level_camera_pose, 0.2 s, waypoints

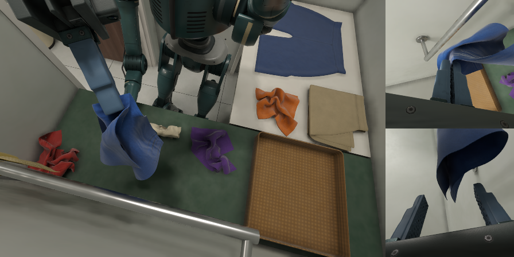R -114 472 137, 55 -72 -41, -60 0 -80, 65. L -84 180 99, 33 61 -72, -24 79 56, 2. Base. Camera 1530, 4 93 36, 100 -5 0
R471618284555428459440500420065 L479545275533561428476579556002 B500500500

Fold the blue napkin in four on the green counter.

R474615283557429458440500420064 L479545275533561428476579556000
